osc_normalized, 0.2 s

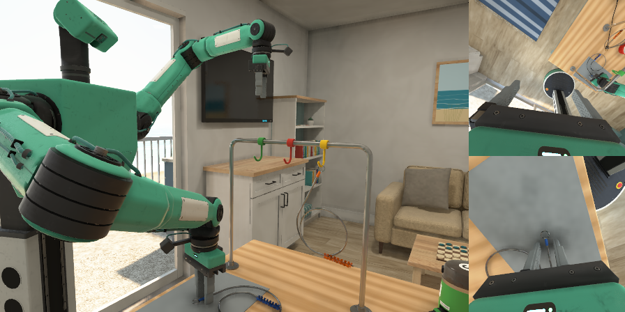R 460 -95 14, 0 0 -100, -78 63 0, 27. L 536 326 532, 0 0 -100, 0 -100 0, 110. Base. Camera 676 -753 433, -21 97 -12, 98 21 1

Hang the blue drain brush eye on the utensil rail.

[0.000, 0.000, 0.000, 0.000, -0.004, 0.000, 1.00, 0.000, 0.000, 0.000, 0.000, 0.000, 0.000, -1.00, 0.000, 0.000, 0.000]
